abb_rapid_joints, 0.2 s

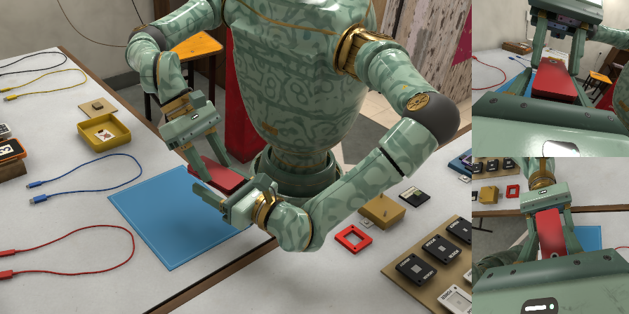R joints 100 -6 -70 63 -109 84 -55, 552 193 144, -8 64 -77, 99 10 -2, 47. L joints -58 128 37 91 16 75 -157, 552 185 112, 11 -99 1, -99 -11 2, 70. Torso joints 184. Base. Camera 1046 725 717, -58 -56 -60, -71 70 3
T_ROB_R: MoveAbsJ [100.0,-5.7,-70.3,63.0,-108.6,83.7,-54.7], vmax, fine, tool0;
T_ROB_R: g_MoveTo 47.1;
T_ROB_L: MoveAbsJ [-58.3,127.6,36.6,91.1,16.0,75.2,-156.7], vmax, fine, tool0;
T_ROB_L: g_MoveTo 69.6;
Set_torso [183.9];
Set_base [0.0,0.0,0.0];

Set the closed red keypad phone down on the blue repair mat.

T_ROB_R: g_MoveTo 37.1;
T_ROB_L: MoveAbsJ [-58.1,126.9,36.2,90.4,14.7,76.5,-156.6], vmax, fine, tool0;
Set_base [-0.1,0.0,0.0];
